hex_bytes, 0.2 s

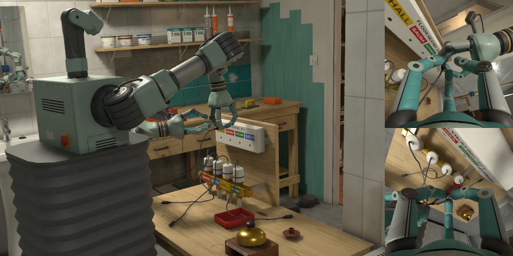R 101 358 1666, 10 100 2, 66 -5 -75, 11, tips 0 -15 132, 10 6 131, -11 6 132. L 32 331 1673, 98 -7 21, -10 -99 12, 25, tips 0 21 147, 18 -11 146, -18 -10 147. Base. Camera 662, -1 20 98, 100 6 0

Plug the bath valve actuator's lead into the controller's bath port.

8057FD7FA80280E7F5FFF8007F380180E80A80D80080080079F761842800800800D1D800800800800800800800800800800800800
